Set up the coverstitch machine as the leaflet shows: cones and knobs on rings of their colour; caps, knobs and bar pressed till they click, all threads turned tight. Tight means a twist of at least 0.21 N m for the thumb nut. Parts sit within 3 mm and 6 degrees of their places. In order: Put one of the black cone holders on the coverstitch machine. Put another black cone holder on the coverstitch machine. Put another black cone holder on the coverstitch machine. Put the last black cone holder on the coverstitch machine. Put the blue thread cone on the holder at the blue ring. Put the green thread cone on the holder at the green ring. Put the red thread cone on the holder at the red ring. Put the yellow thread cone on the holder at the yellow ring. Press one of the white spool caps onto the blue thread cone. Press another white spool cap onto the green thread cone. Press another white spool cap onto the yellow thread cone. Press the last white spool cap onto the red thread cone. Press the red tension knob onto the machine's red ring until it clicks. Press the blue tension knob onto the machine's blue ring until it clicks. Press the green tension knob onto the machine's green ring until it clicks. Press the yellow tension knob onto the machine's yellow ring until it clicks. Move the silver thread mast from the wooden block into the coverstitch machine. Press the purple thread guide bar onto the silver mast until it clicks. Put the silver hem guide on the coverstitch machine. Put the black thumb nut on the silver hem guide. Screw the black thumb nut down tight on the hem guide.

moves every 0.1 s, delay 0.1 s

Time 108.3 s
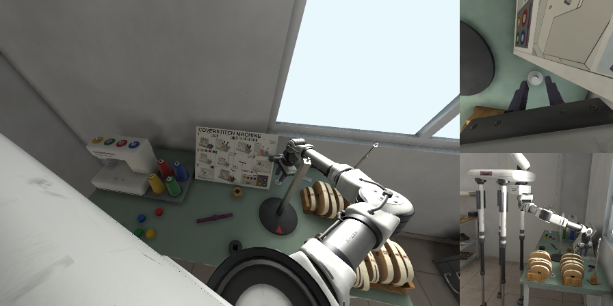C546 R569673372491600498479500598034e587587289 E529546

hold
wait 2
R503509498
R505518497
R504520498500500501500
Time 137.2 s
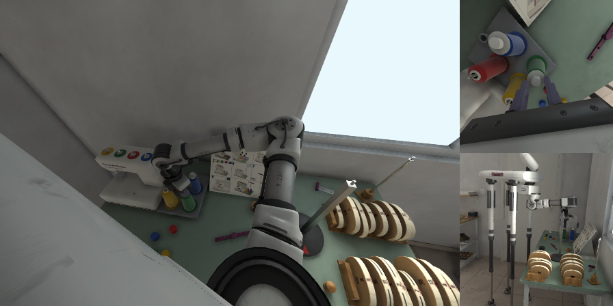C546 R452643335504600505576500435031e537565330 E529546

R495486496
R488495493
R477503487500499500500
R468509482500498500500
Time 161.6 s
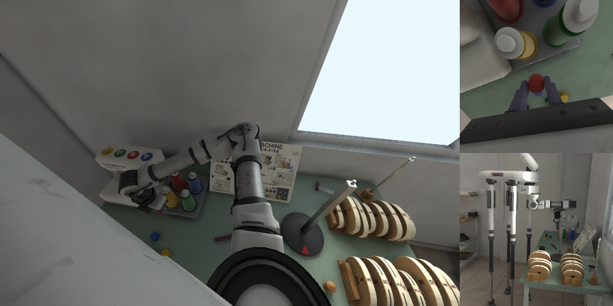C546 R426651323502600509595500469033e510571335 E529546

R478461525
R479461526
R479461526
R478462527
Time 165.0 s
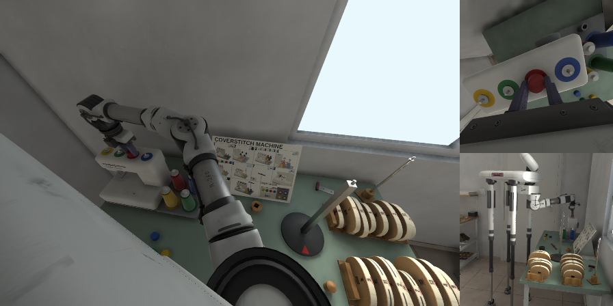C546 R394619368502600510595501469032e476564328 E529546

hold
R500496500500500500514
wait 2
R501496500501500499500
hold
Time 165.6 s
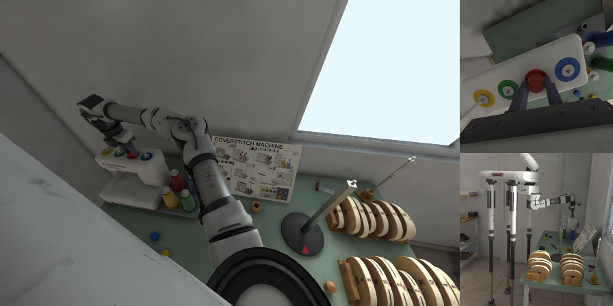C546 R394619368502600510595501469039e475563328 E529546

hold
hold
hold
hold
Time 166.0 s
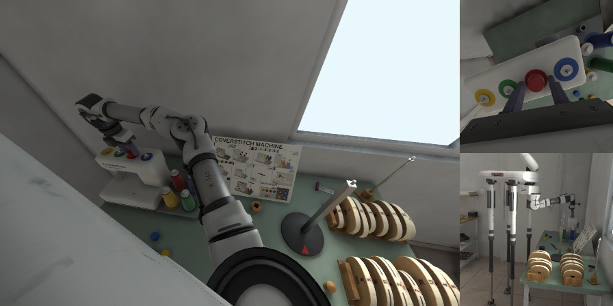C546 R394618368503599510595500469046e475563328 E529546

R500491500
R500482500
R500483495
R502491487
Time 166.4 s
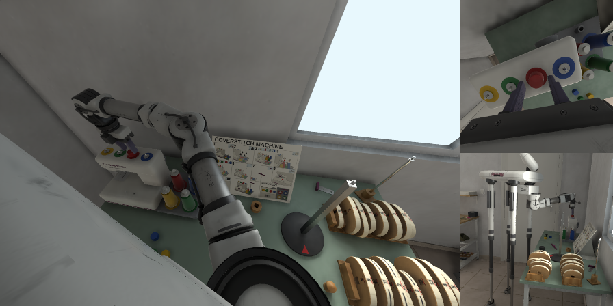C546 R394613368503599510595501469046e475561327 E529546

R504498475499500500500
R506504464498500501500
R509513457498500501500
R512521454498500500500
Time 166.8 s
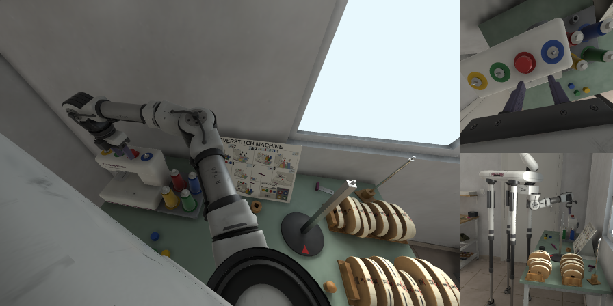C546 R396615353502600509595501469046e483559330 E529546

R514528456497500500500
R515533460497501501500
R516537464496501501500
R516538465496500501500
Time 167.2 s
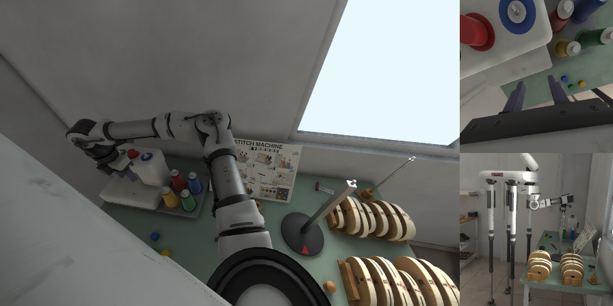C546 R402629335501600505595501469046e492564333 E529546

R516539467497500500500
R516540468498500500500
R516539468498500500500
R517539468498500500500
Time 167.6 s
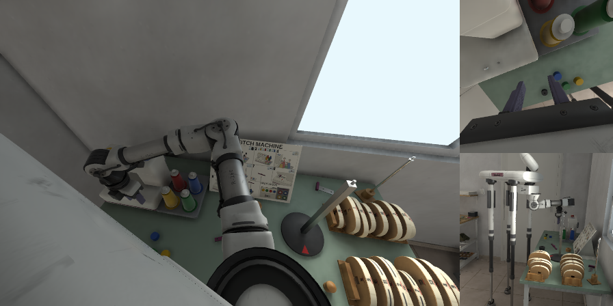C546 R409646321501600502595500469046e496571334 E529546

R517540468e507523502
R516539469499500501500
R515537471
R513534474499500500500
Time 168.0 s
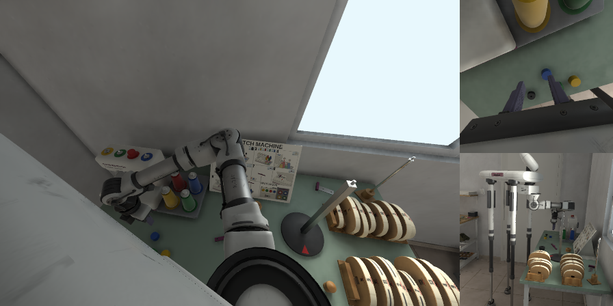C546 R416664308500600501595501469046e499581335 E529546

R509526481
R505516489499499500500
R503508495
R502503498500500500500
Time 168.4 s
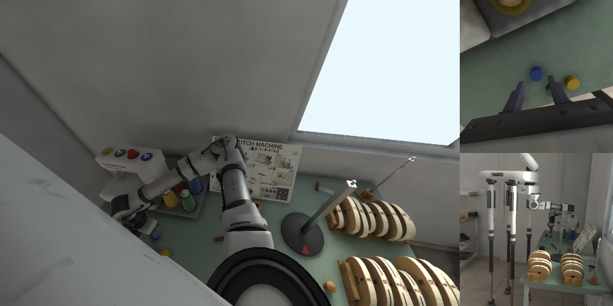C546 R419672302500600500595500470046e498586334 E529546

hold
hold
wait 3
R499513501
R498525502
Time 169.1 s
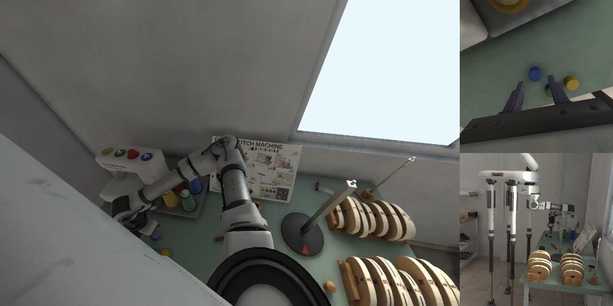C546 R419674302500600500595500469046e498587334 E529546

R498526502
R499520501
R500511500
hold
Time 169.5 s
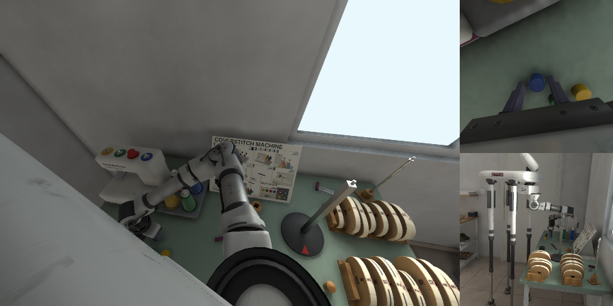C546 R419683303500600500595500469046e497592333 E529546

R500500500
R500500500500500500472
hold
hold
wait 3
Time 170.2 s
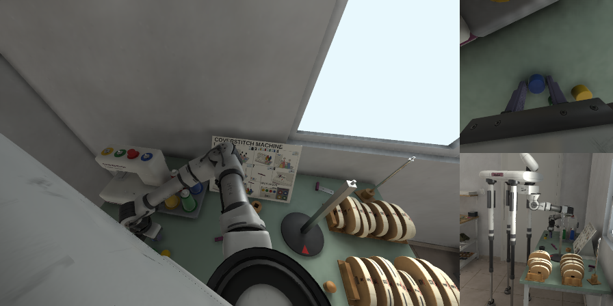C546 R419683303500600500595500469033e497592333 E529546

hold
hold
R500488500
R500477500
R500474502500501500500
